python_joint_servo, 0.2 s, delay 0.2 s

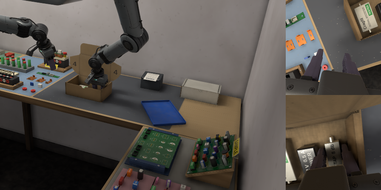R joints 27 13 -72 64 -28 -52 95, 407 -43 20, 23 0 -97, 0 -100 0, 37. L joints -12 42 -36 116 -16 -64 32, 332 212 160, 38 0 -93, -53 -82 -21, 45. Torso joints 773. Base. Camera -976 -685 736, 87 25 -42, 31 -95 9
right.servo_j([0.463, 0.225, -1.262, 1.110, -0.486, -0.906, 1.651])
right.gripper.move(0.037)
left.servo_j([-0.205, 0.733, -0.631, 2.030, -0.280, -1.113, 0.561])
left.gripper.move(0.045)
torso.move(0.773)
base.move(0.000, 0.000, 0.000)

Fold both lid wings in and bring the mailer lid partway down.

right.servo_j([0.457, 0.281, -1.204, 1.280, -0.620, -1.008, 1.744])
left.servo_j([-0.181, 0.624, -0.446, 2.003, -0.692, -1.122, 0.604])
